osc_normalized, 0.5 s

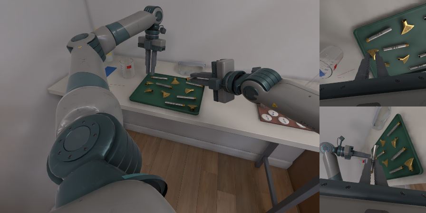R 466 496 152, -2 92 -38, 0 -38 -93, 10. L 395 764 66, -14 -9 -99, 55 -83 0, 18. Camera 93 80 469, 35 67 -65, 89 -46 0

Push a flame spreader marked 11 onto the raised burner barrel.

[0.000, 0.000, 0.000, 0.000, 0.000, 0.000, 1.00, -0.182, -0.123, -0.186, -0.009, 0.009, -0.023, 0.73]
